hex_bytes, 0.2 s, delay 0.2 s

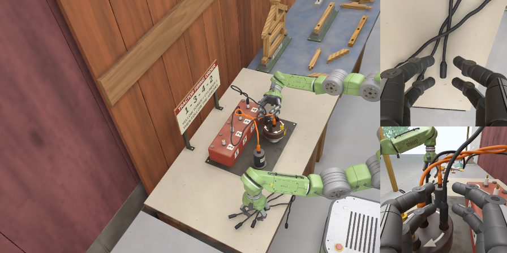R 169 1268 1212, -40 2 -92, -92 -1 40, 24, tips 19 -20 146, 18 20 146, -18 20 147, -18 -20 147. L 52 1369 741, 0 100 0, 89 0 -45, 26, tips 19 21 147, 18 -21 147, -18 -21 147, -18 21 147. Base. Camera 1423, -12 73 68, 99 16 0

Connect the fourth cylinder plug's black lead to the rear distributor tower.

7F07FB816800800800CF9800800800800800800800800800800800800800800800800800800CB6800800800800800800800800800800800800800800800
